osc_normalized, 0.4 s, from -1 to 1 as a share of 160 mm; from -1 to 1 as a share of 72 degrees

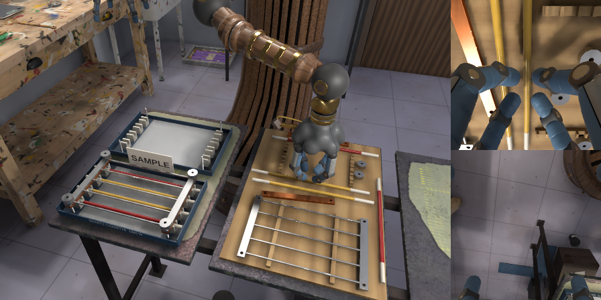R 462 -353 237, 0 0 -100, 0 100 0, 195, tips 0 -110 179, 109 0 179, 0 109 179, -109 0 179. L 431 637 53, 0 0 -100, -19 -98 0, 26, tips 0 23 179, 23 0 179, 0 -23 178, -23 0 179. Camera 1049 1027 730, -48 -59 -65, -77 63 -1

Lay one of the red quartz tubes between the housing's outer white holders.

[0.000, 0.000, 0.000, 0.000, 0.000, 0.000, -1.00, 0.000, 0.000, 0.000, 0.000, 0.000, 0.000, 0.000, 0.000, 0.000, 0.000, 0.000, 0.000, -0.002, 0.001, -0.141, 0.000, 0.000, 0.000, 0.74, 0.000, -0.010, 0.000, -0.010, 0.000, 0.002, 0.000, 0.007, -0.001, 0.008, 0.000, 0.003]
